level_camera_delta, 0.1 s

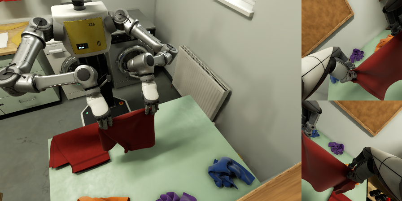R -165 634 410, 6 99 -10, 48 -12 -87, 3, tips 16 37 135, 26 55 136, 2 56 136, -11 52 132. L 17 635 487, 3 99 -11, -31 11 94, 2, tips 16 -37 135, 25 -54 136, 2 -55 136, -11 -51 131. Base. Camera 1748, 3 75 66, 100 -5 0

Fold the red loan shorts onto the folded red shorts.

R469500482499500500497t507546476i492474486m504485492r500500500 L470500483499500499498t507454476i493526487m503513492r500499500 B500500500
